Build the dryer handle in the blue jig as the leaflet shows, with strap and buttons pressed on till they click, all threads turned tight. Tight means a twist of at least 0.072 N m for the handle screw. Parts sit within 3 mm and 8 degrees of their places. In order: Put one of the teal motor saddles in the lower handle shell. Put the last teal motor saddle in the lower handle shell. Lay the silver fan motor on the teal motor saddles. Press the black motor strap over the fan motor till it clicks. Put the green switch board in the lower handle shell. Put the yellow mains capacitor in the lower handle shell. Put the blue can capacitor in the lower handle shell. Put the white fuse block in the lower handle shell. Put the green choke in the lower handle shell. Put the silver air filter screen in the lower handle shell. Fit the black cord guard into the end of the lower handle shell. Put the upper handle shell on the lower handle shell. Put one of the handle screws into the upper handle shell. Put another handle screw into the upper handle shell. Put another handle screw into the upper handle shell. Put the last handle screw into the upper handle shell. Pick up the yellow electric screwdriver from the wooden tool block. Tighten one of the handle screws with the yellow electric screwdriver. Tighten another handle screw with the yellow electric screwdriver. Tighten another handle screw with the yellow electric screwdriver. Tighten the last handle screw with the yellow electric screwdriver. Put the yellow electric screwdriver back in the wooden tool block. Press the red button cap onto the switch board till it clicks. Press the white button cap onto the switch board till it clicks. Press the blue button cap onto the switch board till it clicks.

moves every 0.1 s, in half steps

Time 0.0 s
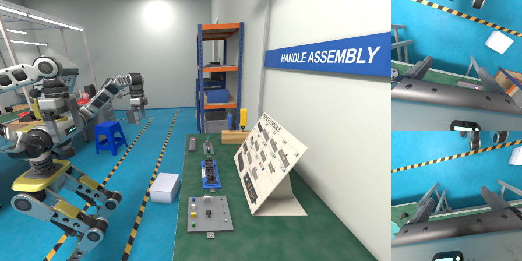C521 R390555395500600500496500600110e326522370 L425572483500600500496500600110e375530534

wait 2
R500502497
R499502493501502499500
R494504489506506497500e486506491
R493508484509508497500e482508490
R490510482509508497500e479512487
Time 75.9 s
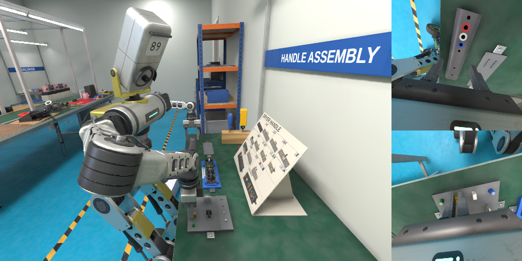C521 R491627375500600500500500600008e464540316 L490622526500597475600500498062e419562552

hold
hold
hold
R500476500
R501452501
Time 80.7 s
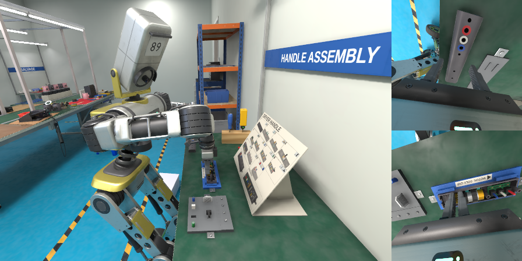C521 R509621431500600500500500600008e498538365 L490623526500597476600500498062e419562552

R500506500
R500504500
R500502500
hold
hold
R500506500
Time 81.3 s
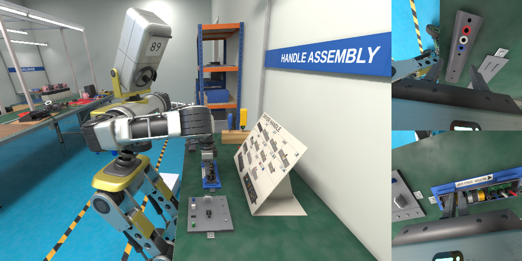C521 R509622431500600500500500600008e499538365 L490623526500597476600500498062e419562552

R500512500
hold
R500502500500500500510
R500502500500500500506
hold
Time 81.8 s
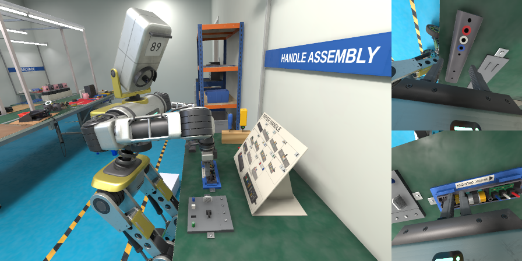C521 R509624431500600500500500600014e499539365 L490623526500597476600500498062e419562552

hold
R500496500
R500476500
R497452497
R492434480
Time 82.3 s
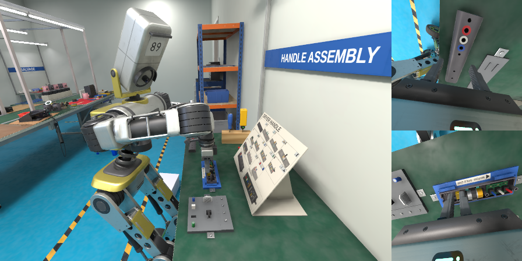C521 R508617430500600500500500600014e498536364 L490623526500597476600500498062e419562552

R485432459
R475460432
R465494411e464482418
R461514401e457492411
R462520402500500500510e452502415
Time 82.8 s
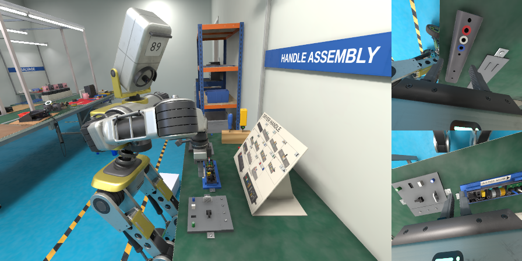C521 R500612409501600500500500600014e489530345 L490623526500597476600500498062e419562552

R464530409e451512419
R468538419e455516435
R479546448
R492548477499500501500
R497532494
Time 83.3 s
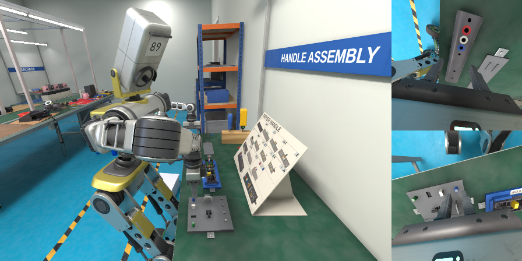C521 R494622395500600500500500600024e481535331 L490623526500597476600500498062e419562552

hold
R500502500
R500500500
R500500500
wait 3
R501512501501500501500
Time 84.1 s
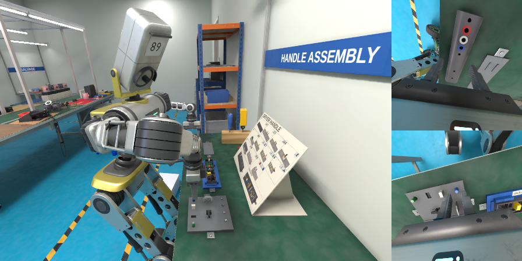C521 R494623395500600500500500600024e481535331 L490623526500597476600500498062e419562552

R504524501501500504500
R503524500
R500514500
R500506500
hold
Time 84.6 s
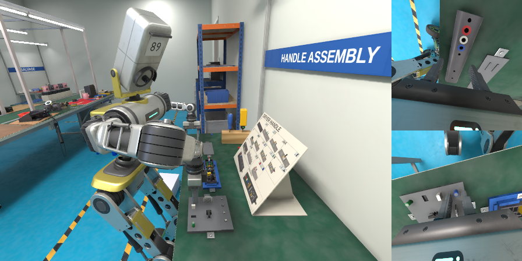C521 R495627395498600500500500600024e482539332 L490623526500597476600500498062e419562552

hold
R500500500500500500476
hold
hold
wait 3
R500476500
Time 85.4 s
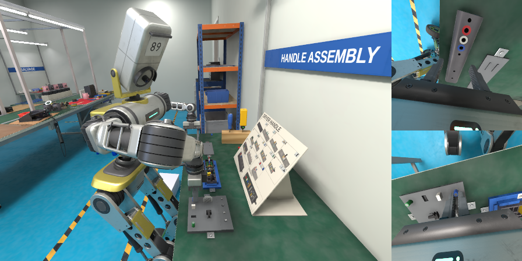C521 R495627395498600500500500600008e482539332 L490623526500597476600500498062e419562552

R499450501
R504430507
R510424518
R528440545e520464537
R543462572499500499500e545478568
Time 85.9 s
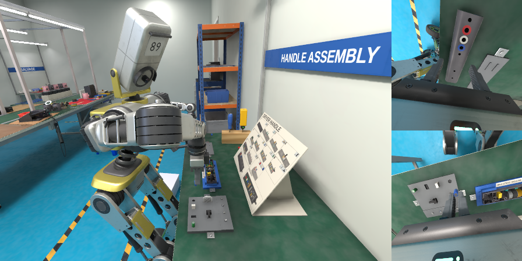C521 R499610401498600500500500600008e482529334 L490623526500597476600500498062e419562552

R553482588e555492584
R556490594e552502589
R557496592501500499500e545510588
R555502589e538518584
R545526574e531526574
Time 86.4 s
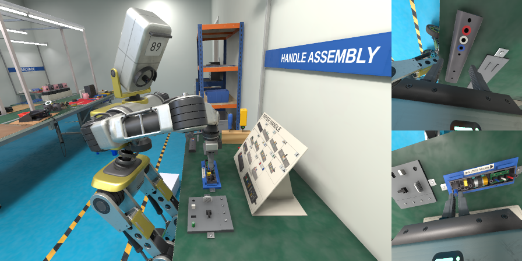C521 R513609426499600500500500600008e495530358 L490623526500597476600500498062e419562552

R532550553
R518560527
R507552507
R501530499
hold
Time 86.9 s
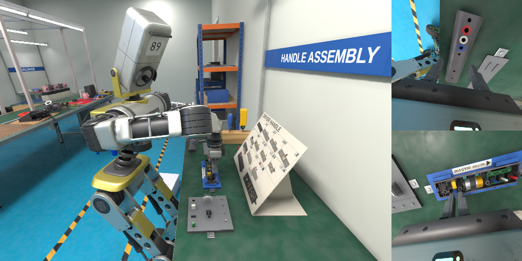C521 R517620431499600500500500600008e499538366 L490623526500597476600500498062e419562552

hold
R500500500
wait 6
R500500500500500503500
R497502500500498506500
R497504500
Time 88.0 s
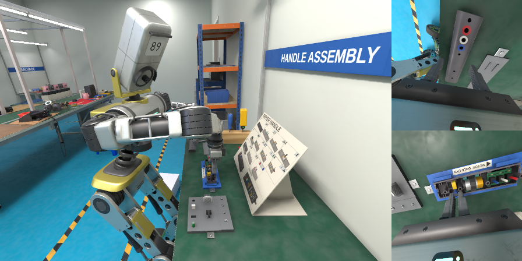C521 R516621431497600500499500600008e499539366 L490623526500597476600500498062e419562552

R500506500
R501506499
R500508500
hold
hold
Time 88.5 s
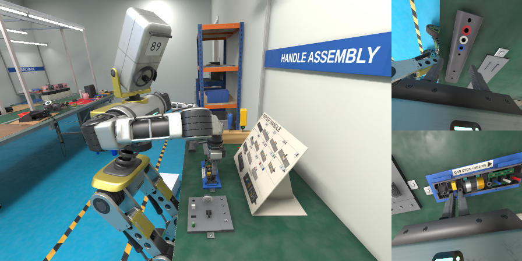C521 R517622431497600500499500600008e499540367 L490623526500597476600500498062e419562552

hold
R500506500
R500510500
R500508500
R500504500500500500510
R500502500500500500507
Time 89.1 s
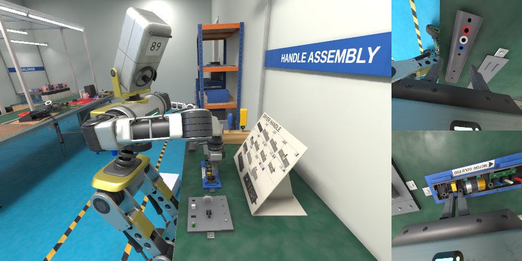C521 R517624431497600500499500600018e499541367 L490623526500597476600500498062e419562552

R500500500
hold
R500496500
R500474500
R497450497
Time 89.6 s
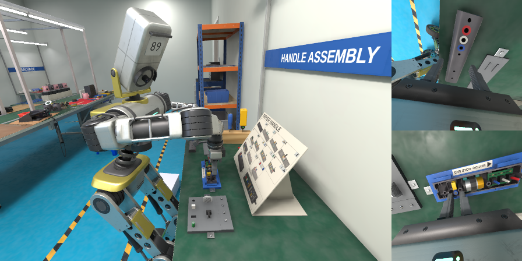C521 R517620431497600500499500600015e499540366 L490623526499597476600500498062e419562552

R489432480
R476430459
R464458432500502500500
R452492412500502497500e462476414
R447512404e457484413
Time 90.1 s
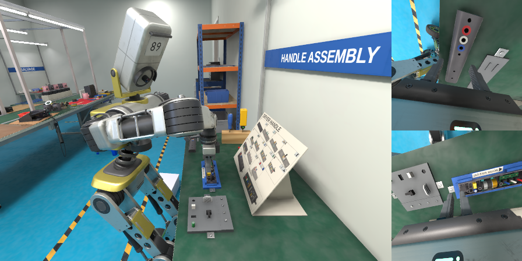C521 R508610414499600500500500600015e493531351 L490623526499597476600500498062e419562552

R445512402500500500507
R447512404500500500500
R447514404
R448524411499500499500
R455534421e438514435
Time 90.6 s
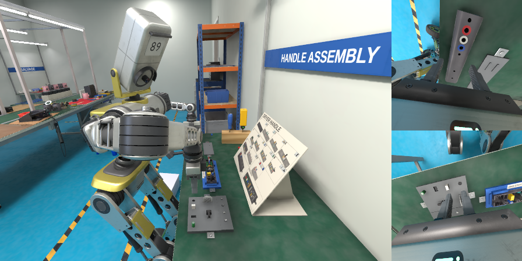C521 R493615390500600501500499600022e476531327 L490623526500597476600500498062e419562552

R471544448
R487548476
R496534493
hold
R500500500
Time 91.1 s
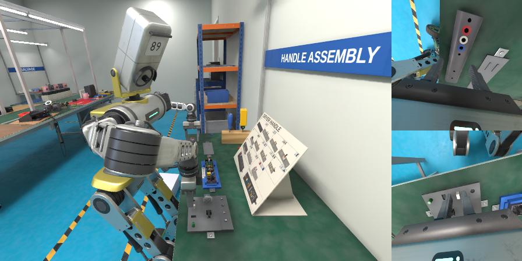C521 R490622384500600500500500600022e472536322 L490623526500597476600500498062e419562552

hold
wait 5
R501510501
R501520501499498499500
R501522501
R500514500
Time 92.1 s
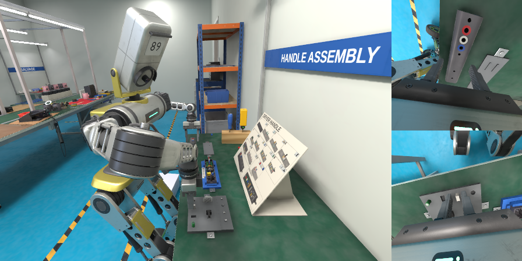C521 R491626385500600499499501600022e473537323 L490623526500597476600500498062e419562552

R500506500
hold
hold
R500500500500500500478
hold
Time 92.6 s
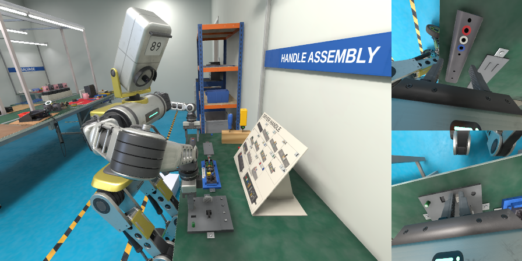C521 R491626385500600499499501600007e474538323 L490623526500597476600500498062e419562552

hold
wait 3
R500478500
R501456501
R503436506
R504430513e490458504
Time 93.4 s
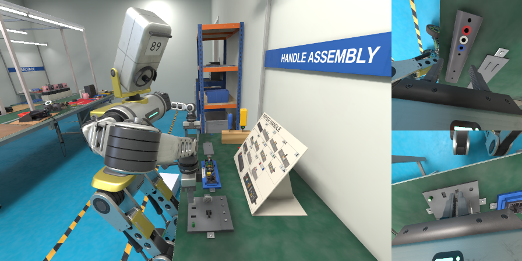C521 R491618385501600500499500600007e471534322 L490623526500597476600500498062e419562552

R514440537e517456528
R527456564
R535476584
R536490591
R536496594503500500500
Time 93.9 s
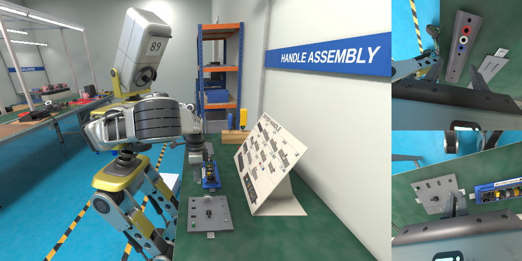C521 R498608402500600499499501600007e483527337 L490623526500597476600500498062e419562552

R538496592e552500584
R538498592
R536504588
R528530568
R518554544
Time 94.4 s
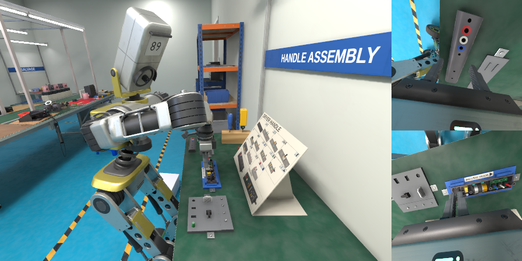C521 R507610425500600500499500600007e495530358 L490623526500597476600500498062e419562552

R508558520
R503546506
R500526500
hold
hold
